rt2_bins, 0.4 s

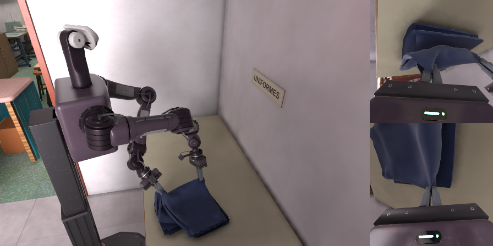R 518 -117 119, 2 -35 -94, -4 94 -35, 4. L 300 -124 114, 45 -56 -69, 89 31 33, 4. Base. Camera 46 -937 1033, 36 78 -52, 90 -43 -1

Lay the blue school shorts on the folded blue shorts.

0 128 127 128 128 128 128 255 128 127 128 128 128 128 255 128 128 128
